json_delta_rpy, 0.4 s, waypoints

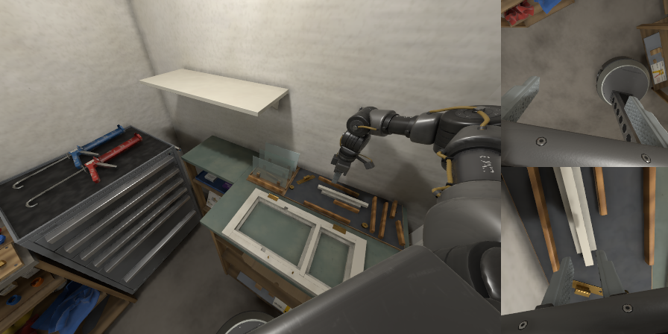R 477 -579 120, 0 0 -100, -62 79 0, 30. L 374 510 358, 0 0 -100, 0 -100 0, 110. Base. Head -21 43. Camera 128 -30 676, 68 -26 -68, -36 -93 0

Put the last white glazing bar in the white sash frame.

{"right": {"position": {"x": -41.5, "y": -33.8, "z": -65.7}}, "left": {"position": {"x": 0.0, "y": 0.2, "z": 0.0}}, "base": {"forward": -0.3, "left": 0.0, "turn_left": 0.1}, "head": {"pan": 0.9, "tilt": 0.0}}
